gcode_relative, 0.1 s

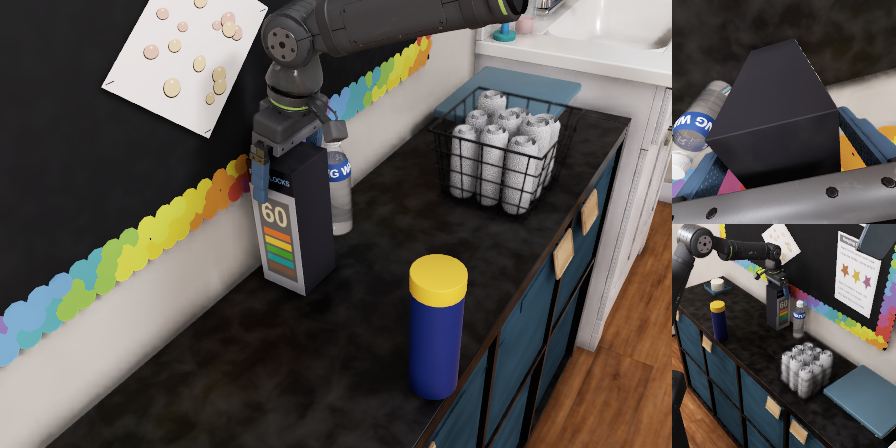R 542 -472 188, 13 -16 -98, 76 65 0, 110. Camera 642 316 664, -17 -79 -59, -97 25 -6

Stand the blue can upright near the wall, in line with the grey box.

G4 P0
